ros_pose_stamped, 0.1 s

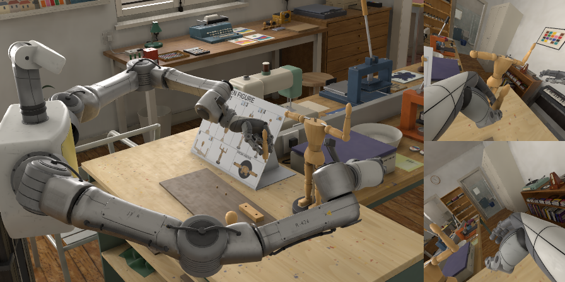R 872 -155 281, 14 91 -39, 99 -15 0, 39, tips 14 23 134, 26 78 136, 7 78 135, -11 43 71. L 689 123 225, 18 -80 -57, -97 -23 1, 5, tips 16 -35 134, 17 -64 135, 7 -49 68, -11 -46 60. Base. Camera 328 -1374 939, 12 91 -40, 99 -15 -5
right_pose: {position: {x: 0.8720, y: -0.1546, z: 0.2808}, orientation: {x: -0.633, y: -0.544, z: -0.420, w: 0.358}}
right_gripper: {position: 0.0386}
right_thumb: {thumb_x: 0.0140, thumb_y: 0.0230, thumb_z: 0.1342}
right_index: {index_x: 0.0257, index_y: 0.0778, index_z: 0.1356}
right_middle: {middle_x: 0.0066, middle_y: 0.0778, middle_z: 0.1352}
right_ring: {ring_x: -0.0107, ring_y: 0.0434, ring_z: 0.0714}
left_pose: {position: {x: 0.6891, y: 0.1229, z: 0.2248}, orientation: {x: 0.694, y: -0.550, z: 0.361, w: 0.292}}
left_gripper: {position: 0.0051}
left_thumb: {thumb_x: 0.0161, thumb_y: -0.0351, thumb_z: 0.1336}
left_index: {index_x: 0.0173, index_y: -0.0642, index_z: 0.1354}
left_middle: {middle_x: 0.0068, middle_y: -0.0486, middle_z: 0.0681}
left_ring: {ring_x: -0.0109, ring_y: -0.0464, ring_z: 0.0603}
base: {forward: 0.0000, left: 0.0000, turn_left: 0.000}

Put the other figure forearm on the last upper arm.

right_pose: {position: {x: 0.8719, y: -0.1545, z: 0.2809}, orientation: {x: -0.633, y: -0.544, z: -0.420, w: 0.358}}
right_thumb: {thumb_x: 0.0144, thumb_y: 0.0230, thumb_z: 0.1343}
right_index: {index_x: 0.0258, index_y: 0.0786, index_z: 0.1350}
right_ring: {ring_x: -0.0107, ring_y: 0.0436, ring_z: 0.0714}
left_pose: {position: {x: 0.7072, y: 0.1404, z: 0.2749}, orientation: {x: 0.696, y: -0.546, z: 0.363, w: 0.293}}
left_gripper: {position: 0.0000}
left_thumb: {thumb_x: 0.0180, thumb_y: -0.0472, thumb_z: 0.1299}
left_index: {index_x: 0.0190, index_y: -0.0519, index_z: 0.1313}
left_middle: {middle_x: 0.0068, middle_y: -0.0487, middle_z: 0.0681}
left_ring: {ring_x: -0.0108, ring_y: -0.0456, ring_z: 0.0609}
